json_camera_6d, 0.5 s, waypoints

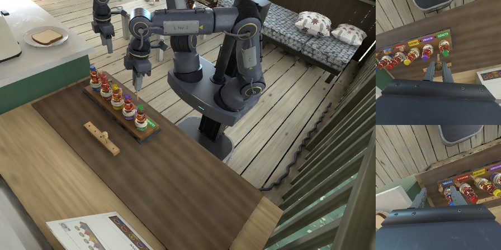R -363 -354 1004, -13 64 76, 55 68 -48, 60. L -185 -147 810, -22 67 71, 47 71 -53, 18. Base. Camera 1577, 13 -64 -75
{"right": {"position": [-0.363, -0.354, 1.004], "rotation": [0.823, -0.359, 0.441, 0.554, 0.680, -0.480], "gripper": 0.060}, "left": {"position": [-0.185, -0.147, 0.810], "rotation": [0.854, -0.222, 0.470, 0.473, 0.707, -0.526], "gripper": 0.018}, "base": [0.000, 0.000, 0.000]}

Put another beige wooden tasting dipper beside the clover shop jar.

{"right": {"position": [-0.363, -0.353, 1.003], "rotation": [0.821, -0.357, 0.446, 0.556, 0.679, -0.479], "gripper": 0.060}, "left": {"position": [-0.178, -0.104, 0.911], "rotation": [0.802, -0.288, 0.524, 0.557, 0.677, -0.481], "gripper": 0.012}, "base": [0.000, 0.000, 0.000]}
